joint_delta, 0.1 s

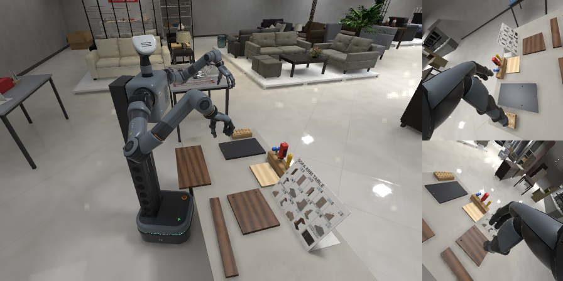R joints 11 67 19 123 87 -90 -1, 493 -343 1254, 1 1 -100, 82 58 1, 41, tips 17 18 123, 26 76 124, 6 75 124, -15 76 121. L joints 11 68 18 124 88 -89 -1, 491 335 1252, -1 0 -100, -82 58 1, 96, tips 17 13 122, 29 -106 123, 6 -107 125, -18 -107 121. Torso joints 798. Base. Camera 531 -1221 1799, -8 83 -56, 100 8 -1

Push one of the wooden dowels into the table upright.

R505502494499499501502501t500500500i500500500r500500500 L496499506500501499497500 B500500500
